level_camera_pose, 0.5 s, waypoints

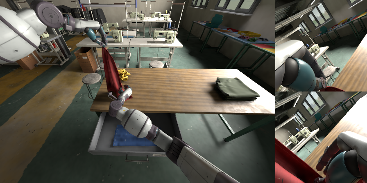R -127 549 597, -36 31 88, 91 -9 40, 17, tips 22 38 153, 30 75 155, 6 75 154. L -212 194 609, 26 91 32, -58 41 -70, 0, tips 23 -56 152, 27 -69 154, 9 -57 154. Base. Head 0 45. Camera 1472, 0 71 71, 100 0 0
R468637399464531588591491540017t500500500i500500500m500500500 L447549402526591532442541430000t500500500i500500500m500500500 B500500500 E500500

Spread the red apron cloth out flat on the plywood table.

R467637399465530588592492539002t500506500i500490500m500490500 L447549402526591531441540430000t503468483i502522490m498510494 E497499
